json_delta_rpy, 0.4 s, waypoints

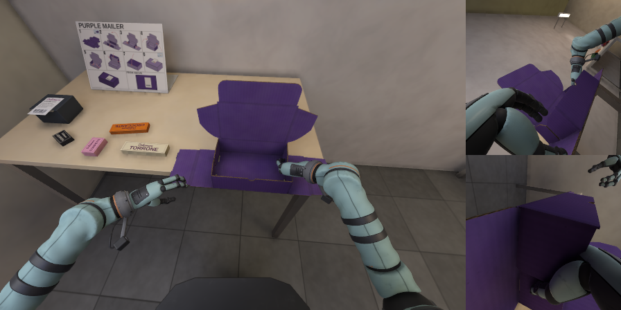R 517 -180 833, 79 -9 -61, 8 100 -4, 0, tips 13 34 104, 19 44 105, 3 44 106. L 390 156 870, 40 -56 -73, -39 62 -68, 50, tips 13 -8 105, 18 -70 105, 4 -71 106. Base. Head 0 42. Camera 158 2 1328, 62 0 -78, 0 -100 0

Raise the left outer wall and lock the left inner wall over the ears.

{"right": {"position": {"x": 0.0, "y": -0.1, "z": -5.5}, "rotation": {"roll": -0.1, "pitch": -0.4, "yaw": 0.1}, "thumb": {"thumb_x": 6.4, "thumb_y": 30.5, "thumb_z": -17.3}, "index": {"index_x": -2.1, "index_y": -17.2, "index_z": -9.3}, "middle": {"middle_x": 1.1, "middle_y": -11.0, "middle_z": -6.0}}, "left": {"position": {"x": 13.5, "y": 20.9, "z": -55.6}, "rotation": {"roll": -11.4, "pitch": -8.7, "yaw": 11.3}, "grip": 0.63, "thumb": {"thumb_x": 0.2, "thumb_y": -0.1, "thumb_z": 0.0}, "index": {"index_x": 0.0, "index_y": -0.1, "index_z": 0.0}, "middle": {"middle_x": -0.6, "middle_y": -0.1, "middle_z": -0.8}}, "base": {"forward": -0.1, "left": 0.1, "turn_left": 0.0}, "head": {"pan": -0.2, "tilt": -0.1}}
